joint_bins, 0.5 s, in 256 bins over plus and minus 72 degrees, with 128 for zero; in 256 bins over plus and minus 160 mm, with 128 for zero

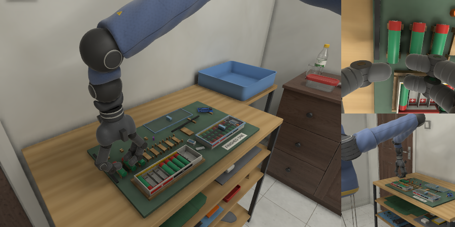R joints 110 7 -121 98 -64 16 -89, 727 70 60, -2 -7 -100, -3 -100 7, 16, tips 0 -20 159, 15 18 160, -15 18 160. Torso joints 639. Base. Camera 288 308 520, 61 -61 -50, -70 -71 1

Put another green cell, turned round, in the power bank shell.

128 119 124 117 121 133 123 26 128 128 128 128 128 128 128 128 128 127 128 128 128
